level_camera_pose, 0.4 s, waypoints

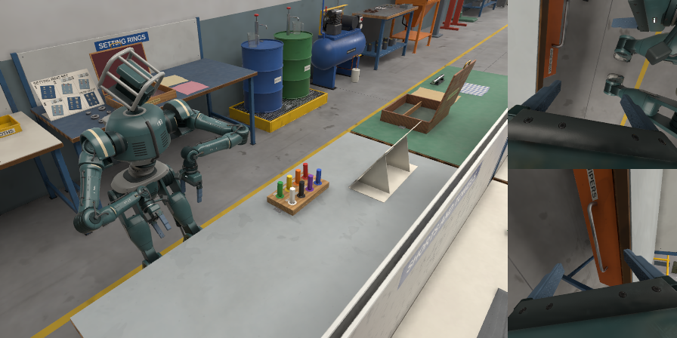R -437 1092 1181, 55 62 -55, 46 -78 -42, 110. L -322 985 1310, -7 99 -12, -73 3 69, 110. Base. Camera 1889, -2 54 84, 100 3 0
R391773545555562445546422458110 L419746577493599488427503569110 B500500500

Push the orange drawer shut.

done
